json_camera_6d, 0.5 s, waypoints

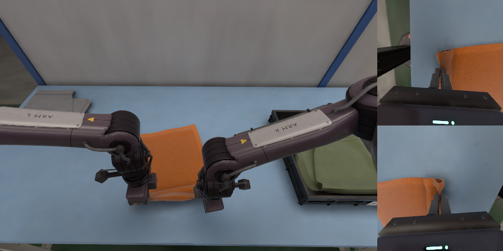R 57 229 612, -4 47 88, 18 87 -46, 5. L -133 223 575, 1 73 69, -5 -69 72, 5. Base. Head 0 49. Camera 647, 0 -66 -75
{"right": {"position": [0.057, 0.229, 0.612], "rotation": [0.983, -0.138, 0.117, 0.177, 0.871, -0.458], "gripper": 0.005}, "left": {"position": [-0.133, 0.223, 0.575], "rotation": [-0.999, 0.043, -0.029, -0.050, -0.687, 0.725], "gripper": 0.005}, "base": [0.000, 0.000, 0.000], "head": [0.001, 0.851]}

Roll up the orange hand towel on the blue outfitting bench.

{"right": {"position": [0.051, 0.225, 0.594], "rotation": [0.991, -0.101, 0.087, 0.132, 0.839, -0.528], "gripper": 0.006}, "left": {"position": [-0.141, 0.222, 0.576], "rotation": [-0.999, 0.043, -0.029, -0.051, -0.680, 0.731], "gripper": 0.006}, "base": [0.000, 0.000, 0.000], "head": [0.002, 0.851]}
